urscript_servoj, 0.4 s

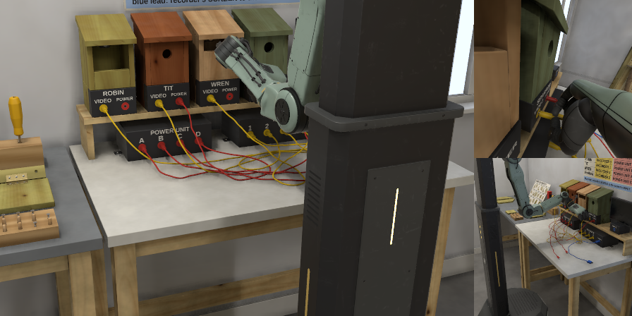R joints -6 7 100 -49 -85 98, 616 -115 138, 44 -16 -88, -1 -99 17, 0, tips 19 48 127, 25 66 130, 8 54 75, -13 51 67. Torso joints 734. Base. Camera -967 624 630, 86 -35 -36, -38 -93 1
servoj([-0.0991, 0.1184, 1.7448, -0.8520, -1.4869, 1.7019])
rq_move(255)
set_thumb([0.019, 0.048, 0.127])
set_index([0.025, 0.066, 0.130])
set_middle([0.008, 0.054, 0.075])
set_ring([-0.013, 0.051, 0.067])
set_torso([0.734])
set_base([0.000, 0.000, 0.0000])

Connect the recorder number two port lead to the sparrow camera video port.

servoj([-0.1020, 0.1084, 1.7612, -0.8494, -1.4868, 1.6916])
set_thumb([0.022, 0.042, 0.128])
set_index([0.024, 0.070, 0.130])
set_middle([0.008, 0.052, 0.085])
set_ring([-0.013, 0.049, 0.076])
set_base([0.000, 0.000, -0.0001])
